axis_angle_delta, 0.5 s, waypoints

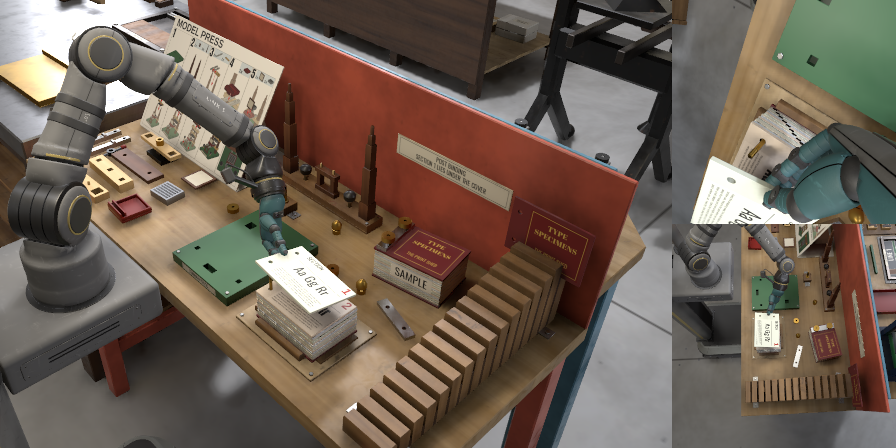R 352 -227 1001, -34 -94 -5, -3 7 -100, 0, tips 12 34 104, 19 43 105, 7 46 105. Base. Camera -235 -949 1765, 56 57 -60, 72 -69 3

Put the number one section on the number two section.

position: 0.0 0.0 -1.2; rotation: 0.65 -0.41 -0.65 0.1; thumb: 0.5 3.3 -2.0; index: -0.3 -2.3 -1.3; middle: -0.3 -1.4 -0.8
base: 0.0 0.0 0.0
